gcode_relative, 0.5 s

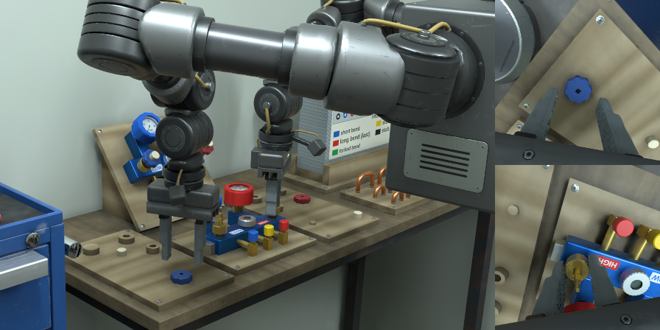R 461 -48 53, 0 0 -100, -38 92 0, 26. L 453 239 48, 0 0 -100, 94 33 0, 45. Base. Camera -340 1237 595, 53 -79 -29, -82 -57 4

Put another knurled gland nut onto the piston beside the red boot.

T1 G91 G1 X0.0 Y0.0 Z0.0 A0.0 B0.0 C0.1 S40.7
